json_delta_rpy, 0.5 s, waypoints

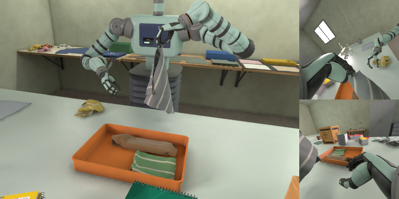R 404 -108 155, 0 78 -62, 100 1 0, 33, tips 12 17 104, 18 62 105, 3 62 105. L 404 101 381, -6 -34 -94, -55 79 -25, 0, tips 12 -39 102, 18 -42 105, 7 -46 105. Base. Camera 1253 263 470, -90 -22 -37, -25 97 3

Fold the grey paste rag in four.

{"right": {"position": {"x": -4.4, "y": -7.0, "z": 4.2}, "rotation": {"roll": 0.6, "pitch": 0.1, "yaw": 0.0}, "grip": 0.40, "thumb": {"thumb_x": 0.0, "thumb_y": -0.4, "thumb_z": -0.1}, "index": {"index_x": 0.1, "index_y": 0.3, "index_z": 0.1}, "middle": {"middle_x": 0.0, "middle_y": -0.1, "middle_z": 0.0}}, "left": {"position": {"x": -0.1, "y": -3.0, "z": 1.0}, "rotation": {"roll": 2.9, "pitch": -5.8, "yaw": -15.1}, "thumb": {"thumb_x": 5.6, "thumb_y": -26.6, "thumb_z": -17.2}, "index": {"index_x": -1.8, "index_y": 20.2, "index_z": -12.3}, "middle": {"middle_x": -2.9, "middle_y": 12.2, "middle_z": -6.7}}}
